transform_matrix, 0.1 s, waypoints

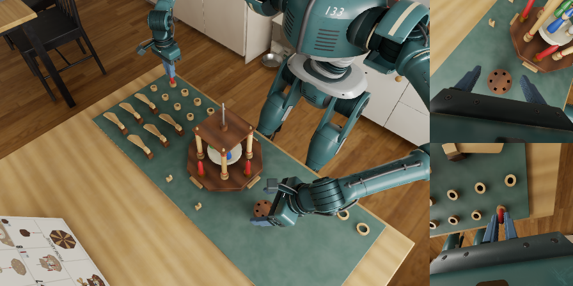R 377 -379 72, 0 1 -100, 1 -100 -1, 12. L 541 211 69, 21 -59 -78, -94 -35 1, 85. Base. Camera 864 421 833, -39 -46 -79, -72 69 -5
right matrix: 1.000 0.007 -0.002 0.377 0.007 -1.000 0.009 -0.379 -0.002 -0.009 -1.000 0.072; gripper: 0.012
left matrix: 0.280 -0.937 0.208 0.541 -0.730 -0.349 -0.588 0.211 0.623 0.013 -0.782 0.069; gripper: 0.085
base: 0.000 0.000 0.000

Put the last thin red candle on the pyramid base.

right matrix: 1.000 0.006 -0.009 0.377 0.006 -1.000 0.005 -0.379 -0.009 -0.005 -1.000 0.081; gripper: 0.000
